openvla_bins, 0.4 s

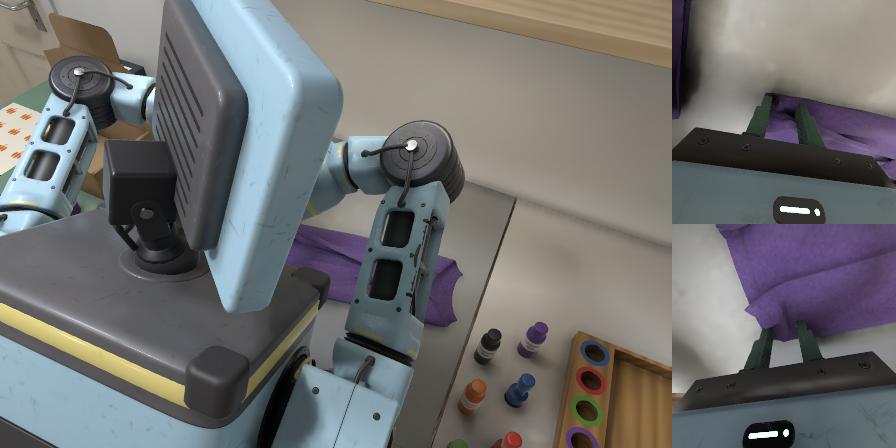R -168 93 892, -3 67 74, 97 21 -15, 34. L -134 -6 982, -1 67 74, 96 21 -17, 34. Base. Camera 743, 2 -67 -74

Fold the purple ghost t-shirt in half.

131 129 127 129 128 128 58 131 129 127 128 128 128 60 128 128 128
